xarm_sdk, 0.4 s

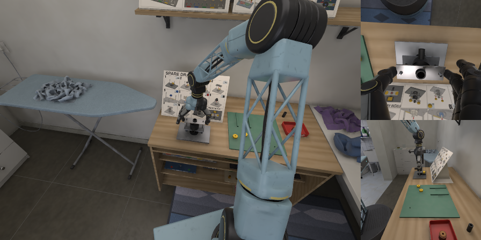R 686 -69 920, -1 1 -100, 41 91 0, 114, tips 0 -70 176, 30 95 176, 0 67 178, -30 94 176. Camera 19 184 1638, 68 -17 -71, -24 -97 0
arm.set_servo_cartesian([686.4, -69.3, 919.6, 179.8, -0.5, 155.7])
arm.set_gripper_position(637)
arm.move_thumb(0.0, -70.4, 176.4)
arm.move_index(30.3, 95.0, 175.9)
arm.move_middle(0.0, 67.0, 178.4)
arm.move_ring(-30.3, 94.4, 176.1)

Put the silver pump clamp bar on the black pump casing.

arm.set_servo_cartesian([686.5, -69.3, 913.4, 179.8, -0.4, 155.7])
arm.set_gripper_position(554)
arm.move_thumb(0.0, -53.8, 177.7)
arm.move_index(30.3, 95.0, 175.8)
arm.move_middle(0.0, 43.7, 178.5)
arm.move_ring(-30.3, 94.5, 176.0)
